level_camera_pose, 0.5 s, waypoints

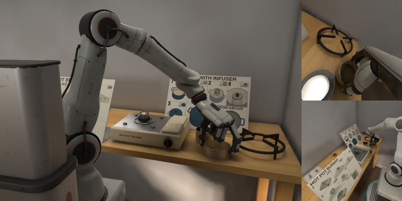R 270 415 879, 0 100 0, 82 1 -57, 97, tips 22 6 177, 34 124 178, 9 124 178, -14 60 80, -31 59 72. Base. Camera 451, 0 25 97, 100 0 0
R567604470500600500582501443097t500500500i500500500m500500500r500500500l500500500 B500500500

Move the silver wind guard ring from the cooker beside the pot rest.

R567604470500600501582501443083t501521500i499489500m500491499l501500500
